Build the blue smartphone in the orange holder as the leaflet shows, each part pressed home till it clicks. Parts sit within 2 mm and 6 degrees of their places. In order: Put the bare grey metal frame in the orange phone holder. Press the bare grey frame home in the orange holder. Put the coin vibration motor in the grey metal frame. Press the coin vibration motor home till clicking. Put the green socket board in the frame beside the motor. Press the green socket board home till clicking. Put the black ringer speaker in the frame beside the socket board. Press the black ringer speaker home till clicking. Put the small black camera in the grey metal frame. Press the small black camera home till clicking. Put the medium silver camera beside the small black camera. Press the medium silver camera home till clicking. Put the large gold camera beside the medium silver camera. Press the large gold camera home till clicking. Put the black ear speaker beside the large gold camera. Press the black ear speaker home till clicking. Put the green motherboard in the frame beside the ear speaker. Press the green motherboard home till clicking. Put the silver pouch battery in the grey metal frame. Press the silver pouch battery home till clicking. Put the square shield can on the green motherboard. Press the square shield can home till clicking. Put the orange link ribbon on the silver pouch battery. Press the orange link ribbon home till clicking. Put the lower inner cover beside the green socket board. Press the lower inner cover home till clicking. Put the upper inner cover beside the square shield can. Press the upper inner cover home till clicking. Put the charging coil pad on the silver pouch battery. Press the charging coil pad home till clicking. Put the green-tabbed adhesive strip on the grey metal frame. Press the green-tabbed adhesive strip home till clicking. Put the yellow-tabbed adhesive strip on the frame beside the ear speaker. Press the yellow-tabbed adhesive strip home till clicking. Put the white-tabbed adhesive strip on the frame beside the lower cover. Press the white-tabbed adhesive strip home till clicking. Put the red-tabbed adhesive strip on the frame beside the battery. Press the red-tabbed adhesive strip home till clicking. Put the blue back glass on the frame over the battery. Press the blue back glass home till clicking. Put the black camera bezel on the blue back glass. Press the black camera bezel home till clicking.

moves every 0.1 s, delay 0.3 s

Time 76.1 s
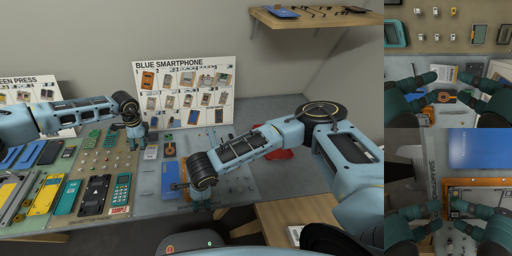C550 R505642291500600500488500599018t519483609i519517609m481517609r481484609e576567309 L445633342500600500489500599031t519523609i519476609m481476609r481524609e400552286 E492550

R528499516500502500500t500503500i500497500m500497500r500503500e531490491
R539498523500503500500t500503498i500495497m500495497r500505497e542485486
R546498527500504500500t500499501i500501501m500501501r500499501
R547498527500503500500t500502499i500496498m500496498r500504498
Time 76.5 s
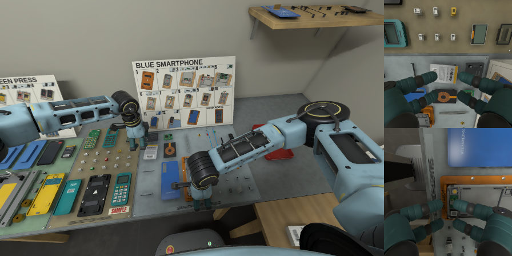C550 R508642293500600500488500599011t519486608i519513608m481514608r481487608e581565308 L446633342500600500489500599031t519523609i519476609m481476609r481524609e400552286 E492550

R540499523500503499500t500500501i500501502m500501502r500498502
R530500517
R519502511
R511503506
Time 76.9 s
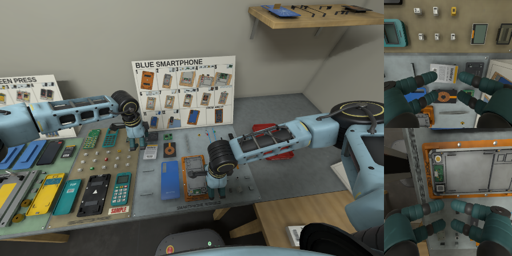C550 R523642302500600500492500600008t519487608i519511607m481511607r481489607e597561300 L445632342500600500489500599031t519523609i519476609m481476609r481524609e400552286 E492550

R505503503i500501500
R502501501500501500500
hold
hold
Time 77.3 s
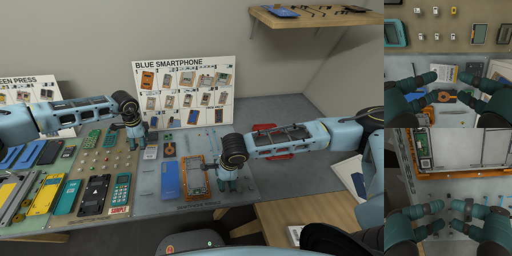C550 R529642306500600500493500600009t519487609i519512609m481512609r481487609e600560298 L445632342500600500489500599031t519523609i519476609m481476609r481524609e400552286 E492550

hold
hold
hold
R500505499501498500500
R501510499501496500500
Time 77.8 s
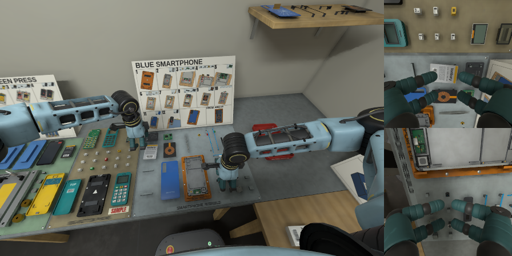C550 R530643306500600500494500600010t519487609i519513609m481512609r481487609e601560297 L445632342500600500489500599031t519523609i519476609m481476609r481524609e400552286 E492550

R501515499500496500500
R501516499500496500500
R500514499
R500511499
R500507499
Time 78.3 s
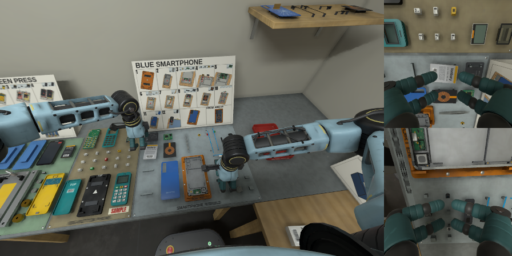C550 R530646306500600500490500600010t519487609i519513609m481512609r481487609e600562298 L445632342500600500489500599031t519523609i519476609m481476609r481524609e400552286 E492550

R500505499
R500503499
hold
hold
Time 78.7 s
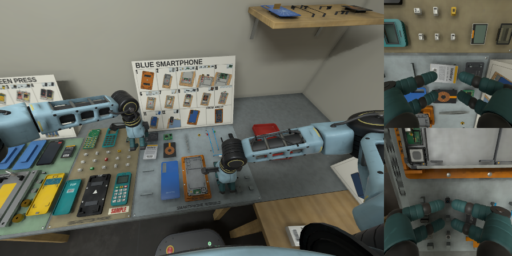C550 R530650306500600500489500599010t519487609i519513609m481512609r481487609e599564298 L445632342500600500489500599031t519523609i519476609m481476609r481524609e400552286 E492550

hold
Rt500505500i500495500m500495500r500505500
hold
Rt500505500i500495500m500495500r500505500
Rt500505500i500495500m500495500r500505500
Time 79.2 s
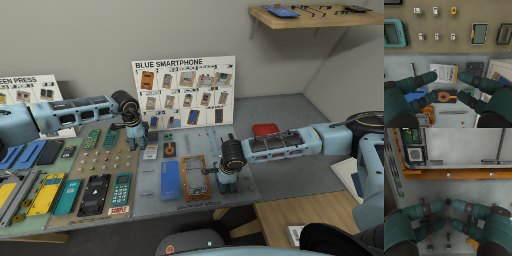C550 R530651306500600500489500599009t519488609i519513609m481512609r481487609e599564298 L445632342500600500489500599031t519523609i519476609m481476609r481524609e400552286 E492550

Rt500500499i500499499m500499499r500501499
Rt500501498i500497497m500498497r500502497
Rr500502497
Rt500502499i500496498m500497498r500503498
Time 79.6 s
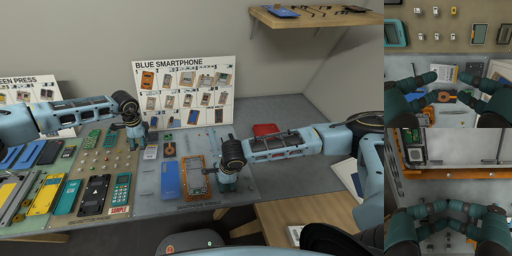C550 R530651306500600500489500599000t519493609i519508609m481507609r481492609e599564298 L445632342500600500489500599031t519523609i519476609m481476609r481524609e400552286 E492550

Ri500497499
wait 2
R500496499
R499492499e499494502
R494485502
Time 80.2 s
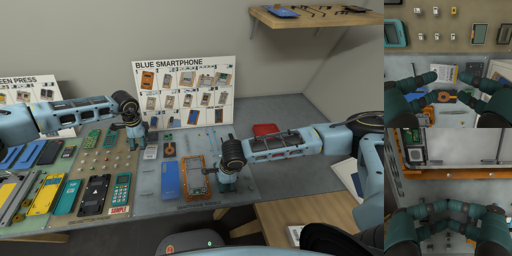C550 R530651306500600500489500599000t519493608i519508609m481506608r481493608e599564298 L445632342500600500489500599031t519523609i519476609m481476609r481524609e400552286 E492550

R485480506
R467481515
R450487522
R440493527
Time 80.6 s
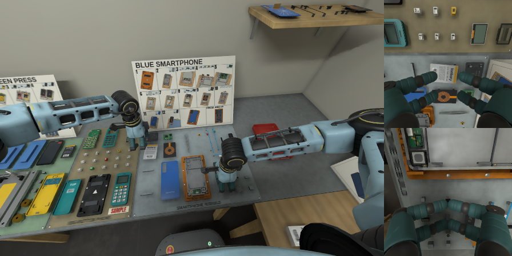C550 R529647307500600500489500599000t519493608i519508609m481506608r481493608e599562298 L445632342500600500489500599031t519523609i519476609m481476609r481524609e400552286 E492550

R440496526e444505524
R451500520e452504517
R465502514
R480506508
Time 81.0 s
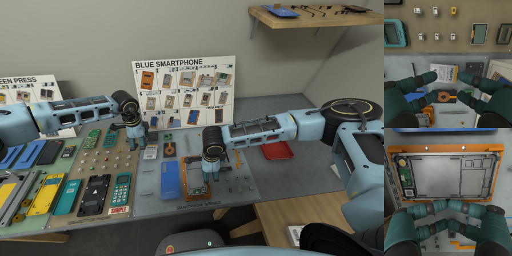C550 R513643314501600500489501599000t519493608i519508609m481506608r481493608e587562306 L445632342500600500489500599031t519523609i519476609m481476609r481524609e400552286 E492550

R491507504
R497506501
hold
hold
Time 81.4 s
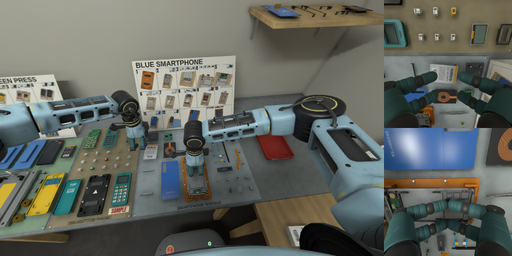C550 R502644319501600500489501599000t519493608i519508609m481506608r481493608e573563311 L446632342500600500489500599031t519523609i519476609m481476609r481524609e400552286 E492550

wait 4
R500501499
R500503499
R500504499
R501504499
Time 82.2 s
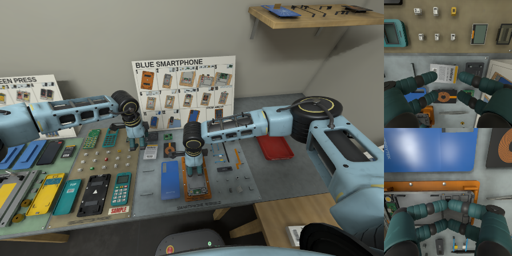C550 R501646320500600500489500599000t519493608i519508609m481506608r481493608e572564311 L445632342500600500489500599031t519523609i519476609m481476609r481524609e400552286 E492550

hold
hold
R500500499
hold
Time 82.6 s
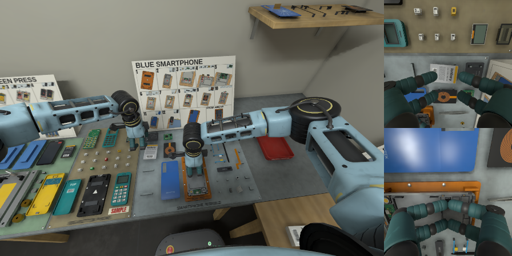C550 R501647320500600500489500599000t519493608i519508609m481506608r481493608e572565311 L446632342500600500489500599031t519523609i519476609m481476609r481524609e400552286 E492550

hold
Rt500501500i500498499m500499500r500501500
Rt500500499i500501500m500501500r500501500
Rt500498500i500502500m500502500r500498500
Rt500495500i500505500m500504500r500496500
Rr500495499
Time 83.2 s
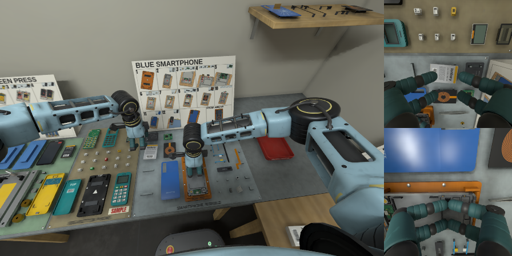C550 R501647320500600500489500599000t519493609i519508609m481506608r481493609e572565311 L445632342500600500489500599031t519523609i519476609m481476609r481524609e400552286 E492550

Rm500504500r500496500
hold
Rm500502501
hold
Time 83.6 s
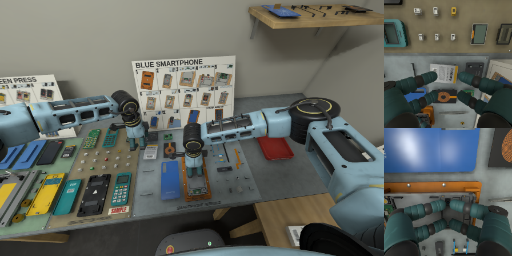C550 R501647320500600500489500599008t519488609i519512609m481510608r481489608e572565311 L446632342500600500489500599031t519523609i519476609m481476609r481524609e400552286 E492550

Rm500501501
R501496499m500501500
R501493499
R500492500
R500495500
hold
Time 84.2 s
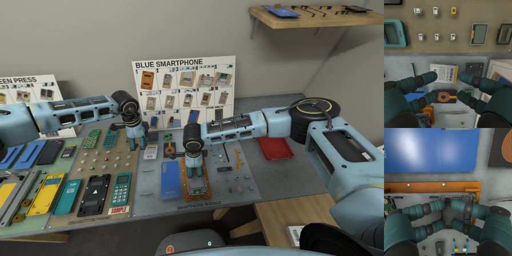C550 R501647320500600500489500599009t519488609i519513609m481513609r481488608e572565311 L446632342500600500489500599031t519523609i519476609m481476609r481524609e400552286 E492550

hold
hold
R501500496t500497501i500503500m500502500r500497501
R501501493
R502501490t500498500i500502500
